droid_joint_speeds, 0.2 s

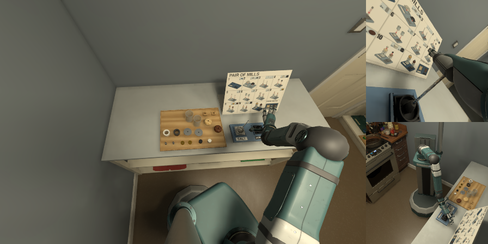R joints -31 66 93 -44 0, 644 362 95, 41 24 -88, 76 45 47, 30, tips 56 103 74, 26 144 97, 4 153 102. Torso joints 772. Base. Head 62 62. Camera -31 230 885, 22 42 -88, 88 -47 0

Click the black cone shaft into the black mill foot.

[0.01, 0.10, -0.07, -0.03, -0.01, 0.69, 0.000, 0.000, 0.000, 0.000, 0.000, 0.000, 0.000, 0.000, 0.000, -0.001, 0.000, 0.000, 0.00, 0.00, 0.00]
